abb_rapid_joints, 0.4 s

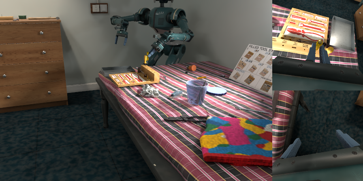R joints 77 53 -83 123 -117 84 -111, 444 -195 179, 34 0 -94, 0 -100 0, 110. L joints 52 44 -39 65 78 -54 -30, 672 344 171, 63 -37 -68, -50 -87 1, 13. Torso joints 202. Base. Camera 2179 1524 575, -71 -62 -34, -66 75 0
T_ROB_R: MoveAbsJ [76.5,53.4,-83.1,122.5,-117.3,84.1,-110.5], vmax, fine, tool0;
T_ROB_R: g_MoveTo 110.0;
T_ROB_L: MoveAbsJ [51.9,44.4,-38.8,64.7,78.5,-54.3,-29.6], vmax, fine, tool0;
T_ROB_L: g_MoveTo 12.7;
Set_torso [202.0];
Set_base [0.0,0.0,0.0];

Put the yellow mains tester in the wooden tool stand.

T_ROB_L: MoveAbsJ [51.6,44.2,-38.7,64.4,78.6,-54.0,-30.1], vmax, fine, tool0;
T_ROB_L: g_MoveTo 0.3;
Set_base [0.1,-0.1,0.0];
